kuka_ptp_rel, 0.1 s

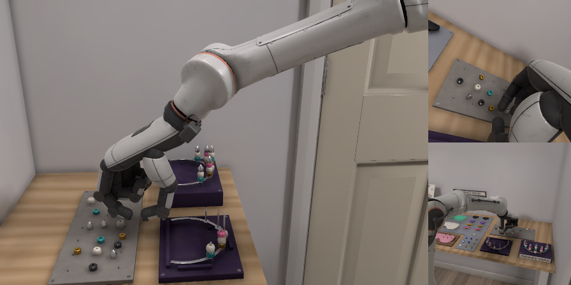R joints 31 12 102 -9 35 -9, 616 -308 41, -1 1 -100, 86 -51 -1, 3, tips 24 49 155, 25 84 157, 9 62 105, -14 57 94, -30 56 85. Torso joints 329. Base. Camera 737 351 440, -35 -87 -36, -93 37 1

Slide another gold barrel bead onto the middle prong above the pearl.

PTP_REL {A1 -0.44, A2 1.23, A3 -0.75, A4 -2.62, A5 -0.09, A6 4.01}
GRIP(2.6)
